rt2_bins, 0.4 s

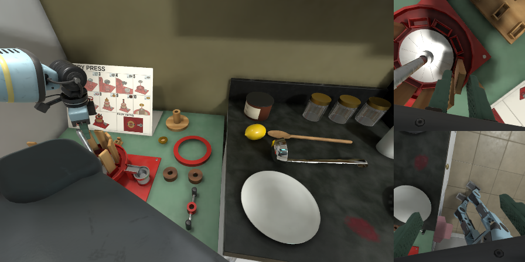R 349 -276 1260, 0 0 -100, -64 -76 -1, 110. L 306 617 970, -14 7 -99, 48 88 0, 23. Base. Head 33 43. Camera 123 45 1415, 61 40 -68, 54 -84 0

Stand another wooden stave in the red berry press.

0 128 128 128 128 128 128 0 129 127 135 128 128 128 199 128 128 128 128 128
